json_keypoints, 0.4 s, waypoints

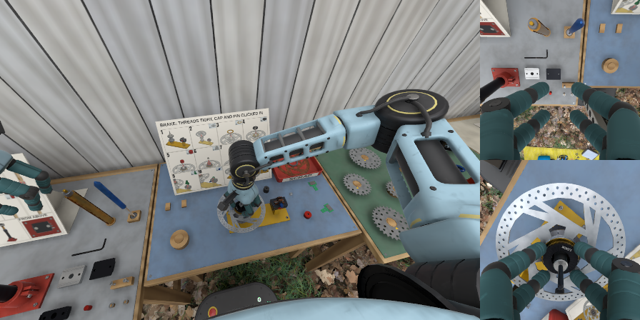R 373 -76 884, 0 0 -100, 78 62 0, 29, tips 18 -22 132, 19 23 132, -19 20 131, -19 -20 131. L 369 352 1098, 0 0 -100, 0 -100 0, 24, tips 19 20 131, 19 -20 131, -19 -20 131, -19 20 131. Base. Camera 129 -15 1394, 64 -14 -76, -21 -98 0
{"right": {"points": [373.3, -76.1, 1004.0, 353.9, -91.4, 884.0, 392.3, -60.7, 883.9], "thumb": [18.5, -22.3, 132.1], "index": [18.6, 23.1, 131.9], "middle": [-18.6, 19.6, 131.2], "ring": [-18.6, -19.8, 130.9]}, "left": {"points": [368.9, 352.1, 1218.4, 368.8, 330.4, 1098.4, 368.7, 373.9, 1098.4], "thumb": [18.6, 20.0, 131.3], "index": [18.6, -19.7, 131.3], "middle": [-18.6, -19.7, 131.3], "ring": [-18.6, 19.7, 131.3]}, "base": [0.0, 0.0, 0.000]}

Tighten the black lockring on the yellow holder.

{"right": {"points": [374.0, -76.1, 1003.5, 361.3, -85.8, 883.6, 386.2, -66.6, 883.5], "thumb": [18.6, 0.6, 120.5], "index": [18.6, -11.7, 113.2], "middle": [-18.6, -10.0, 114.9], "ring": [-18.6, 9.3, 115.6]}, "left": {"points": [369.1, 352.2, 1218.3, 369.0, 330.3, 1098.3, 368.9, 374.1, 1098.3], "thumb": [18.6, 20.1, 130.8], "index": [18.6, -20.1, 131.5], "middle": [-18.6, -20.1, 131.5], "ring": [-18.6, 20.1, 131.5]}, "base": [0.0, -0.1, 0.000]}
